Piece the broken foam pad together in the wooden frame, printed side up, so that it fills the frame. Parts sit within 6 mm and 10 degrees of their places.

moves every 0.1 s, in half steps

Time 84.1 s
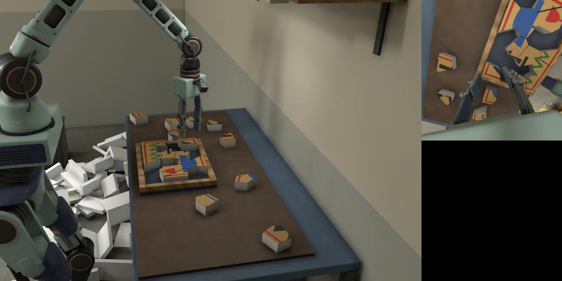C527 R486646572500600499433499425058e422519551

R498500630502504499500
R500502629502504499500
R500508629504504499500
R500516629504504499500
R501524621502504499500
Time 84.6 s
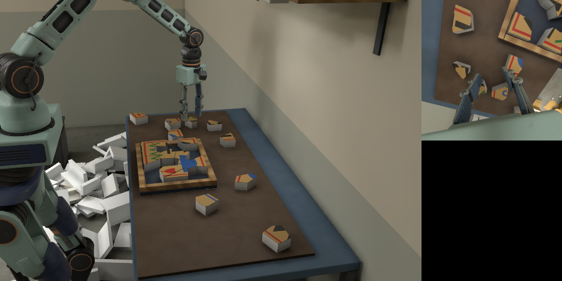C527 R485648607500600500430500428058e422531568

R500528608
R500526580502502499500
R500518546
R502508520
hold
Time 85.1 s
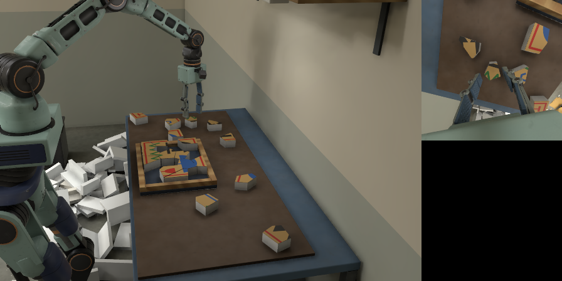C527 R485653626501600500429500429058e424543578

hold
hold
R500516500
R501530502
R501528502
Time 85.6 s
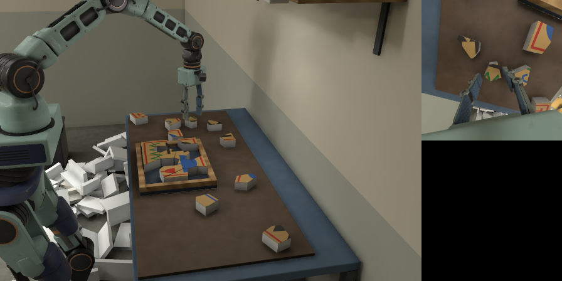C527 R485656626501600500429501429058e424545578

R500514500502500499500
R500504500
R500502500500500500469
hold
hold
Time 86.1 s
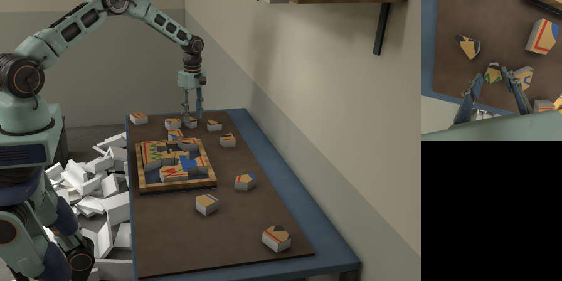C527 R486659626501600501429501429047e425546578

hold
hold
hold
R500496500
R500470500
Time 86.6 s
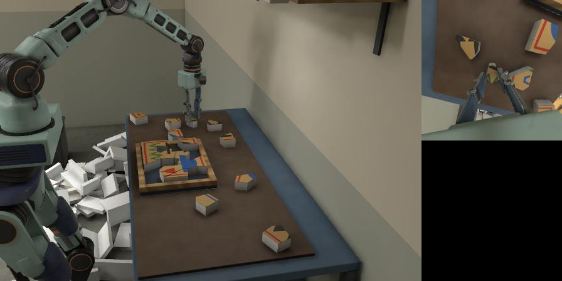C527 R486658626501600501429501429032e424546578

R500442497
R496432483500490500500
R488444465500478500500
R479460434501460502500
R469474407501442502500
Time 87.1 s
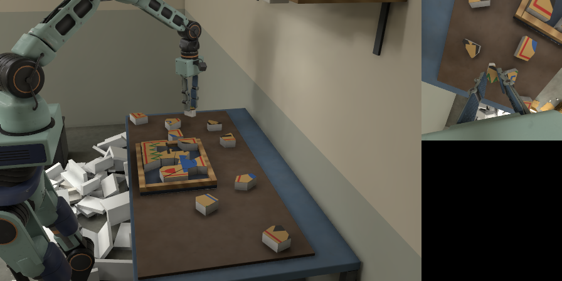C527 R483644618501600501442502418030e421532571

R464486386498430501500
R461494378498426501500
R460498377498424501500
R460500377498424501500
R460504377498422501500
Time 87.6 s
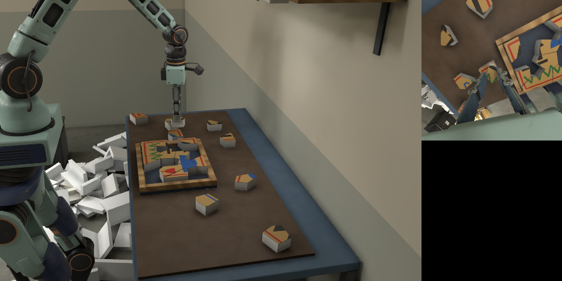C527 R472642586501600502508501400030e417514549

R460506377498422501500
R463510384498428501500
R467514396498436501500
R476512427497454502500
R486508456498472501500
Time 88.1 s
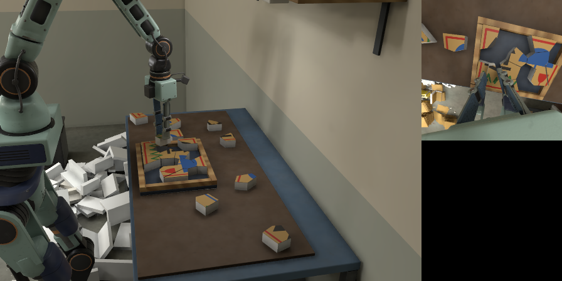C527 R463645557500600501564500423030e413507532

R495504482498486501500
R498502494
hold
hold
R502504499496500498500
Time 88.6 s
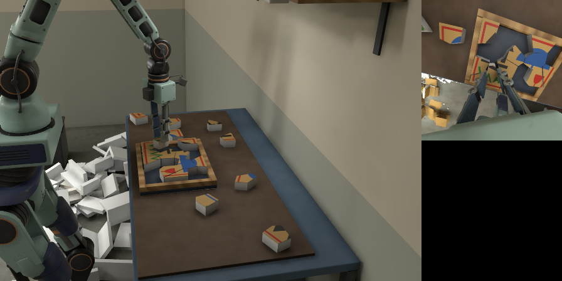C527 R462646554500600500569500428030e413507531

R502512499497500495500
R500522500
R499528498
R500526500
R500522500
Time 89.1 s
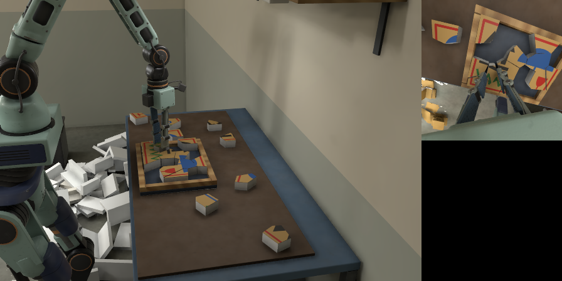C527 R462651554502600499569498428030e416509533

R500514500
R500508500500500500519
hold
hold
hold
hold
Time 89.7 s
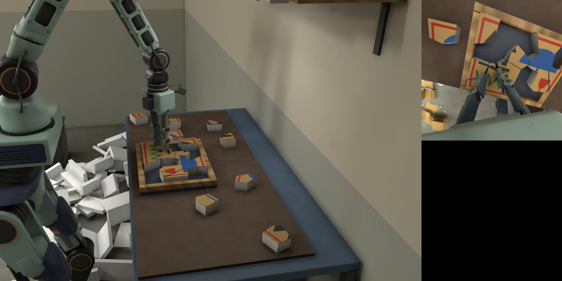C527 R462653554502600499569498428030e418510534

hold
hold
hold
hold
hold
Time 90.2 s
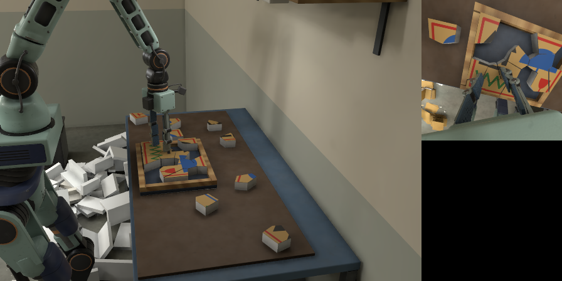C527 R462653554502600499569498428049e418510534

R499482506500504500500
R495466513500510500500
R484466540500526500500
R472478571500544500511
R459490599500562503500
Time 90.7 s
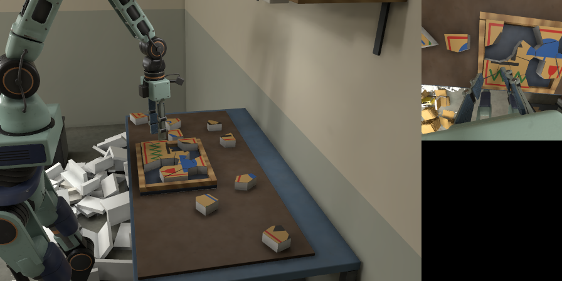C527 R458647566502600499548498413053e411508537

R450496618501574502500
R449500626500580500500
R449502626500582500500
R450502628503582500500
R448502629503582500500
